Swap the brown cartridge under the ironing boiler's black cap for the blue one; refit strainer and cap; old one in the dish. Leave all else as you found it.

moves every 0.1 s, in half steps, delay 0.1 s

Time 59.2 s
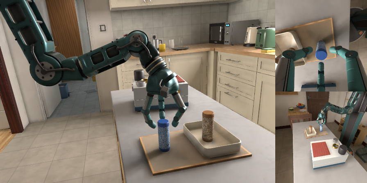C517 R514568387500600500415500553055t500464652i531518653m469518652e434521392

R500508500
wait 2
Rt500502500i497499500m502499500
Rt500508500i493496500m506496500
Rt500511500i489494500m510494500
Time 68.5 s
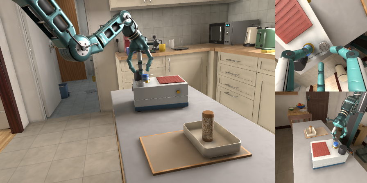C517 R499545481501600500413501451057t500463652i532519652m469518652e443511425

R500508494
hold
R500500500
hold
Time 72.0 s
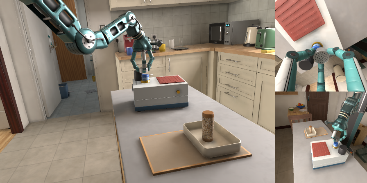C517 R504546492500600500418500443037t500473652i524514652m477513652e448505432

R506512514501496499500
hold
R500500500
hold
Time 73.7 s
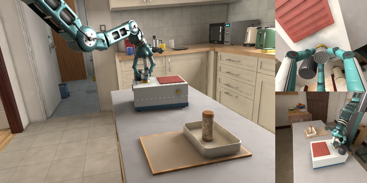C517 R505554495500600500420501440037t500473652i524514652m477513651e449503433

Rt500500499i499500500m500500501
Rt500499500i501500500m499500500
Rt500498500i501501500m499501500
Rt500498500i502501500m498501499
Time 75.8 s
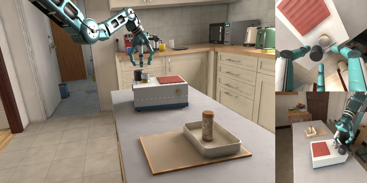C517 R501540503496600499410496457068t500457653i536521652m464521653e450495443

R487500526499518501500
R493498513500510500500
hold
hold
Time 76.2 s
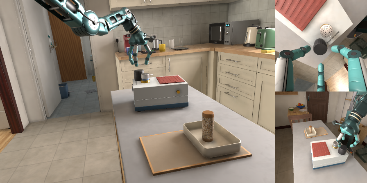C517 R497540509494600498404494472068t500457653i536521652m464521653e450489449

hold
hold
R499520501499500501500
R497540503
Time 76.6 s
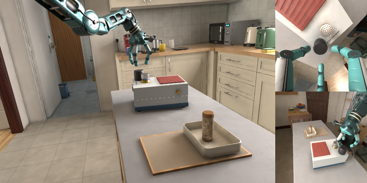C517 R497540509494600499404494472068t500457653i536521652m464521653e450489449

R499550504
R500550503
R500546500
R499542499
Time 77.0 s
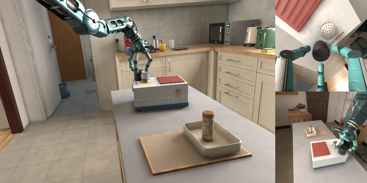C517 R497551510493600498404493473068t500457653i536521652m464521653e450488450

R500528500
R500512500
hold
hold
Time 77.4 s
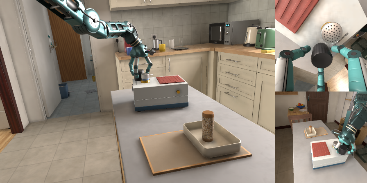C517 R497556510493600498404493473068t500457653i536521652m464521653e450487450

R500500500
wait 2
Rt500503500i498499501m503498500
Rt500509500i493496501m508496500
Rt500503500i499499500m502499500
Rt500511497i487493496m513493496
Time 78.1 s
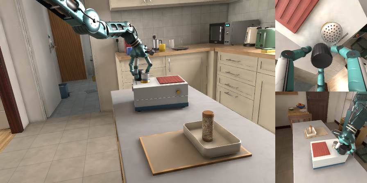C517 R497556510493600498404493473059t500463653i533519653m468519653e450487450

Rt500503500i497498500m502499500
Rt500505500i496498500m504498500
Rt500510498i488493497m511494497
Rt500523491i472484486m528484486
R500498500t500533483i460477474m539477474
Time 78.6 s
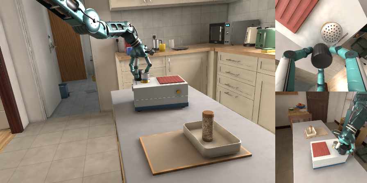C517 R497556510493600498404493473052t500466653i530517653m471517652e450487450

R500480500t500531485i463478477m537479477
R500460500500498500500t500530486i464479478m535480478
R501446499t500530486m536479478
R504440493500496500500i463479477
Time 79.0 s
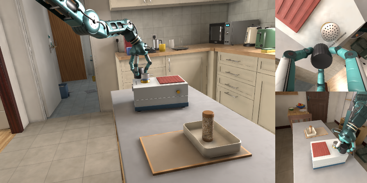C517 R497551510493600498404493472049t500467652i529517652m472516651e450488450

R513450474500480500500
R522466452500464500500
R527484441499458501500
R528496444499460501500
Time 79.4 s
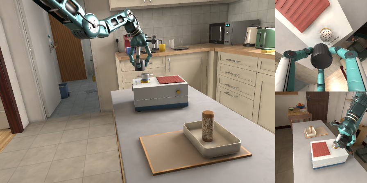C517 R499541505494600497409493459049t500467652i529517652m472516651e450493445

R521508457500468500500
R513516471500478500500
R507514487500488500500
hold
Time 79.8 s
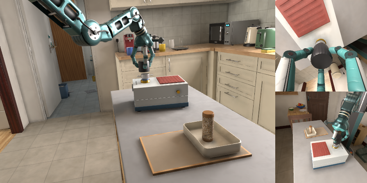C517 R504542495494600496422493438049t500467652i529517652m472516651e452499437

R500502500
hold
hold
hold
R500508503
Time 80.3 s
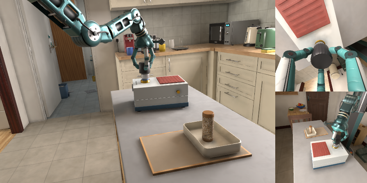C517 R504543494495600496423493437049t500467652i529517652m472516651e452499436

R500516503
R500520503
R500522500
R499526499
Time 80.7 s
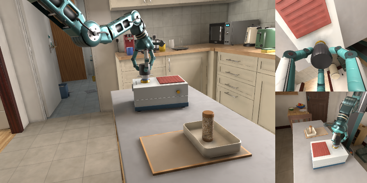C517 R504546495495600495423493437049t500467652i529517652m472516651e452499436

R499528499
R499528499
R499526499
R500516500
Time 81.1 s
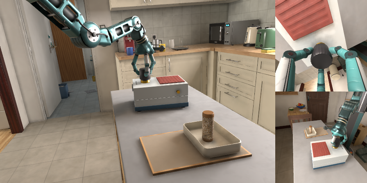C517 R504552495494600495423493437049t500467652i529517652m472516651e452500436

R500508500500502500500
R500506500500512500500
R500506500499524501500
R501506499499542501500
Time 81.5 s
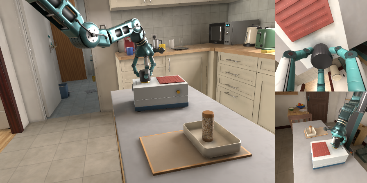C517 R504554495495600496421494440049t500467652i529517651m472516651e451500436

R501506499499560501500
R501506499499578501500
R501506499499592501500t500531485i463478477m537479477
R501506499499600501500
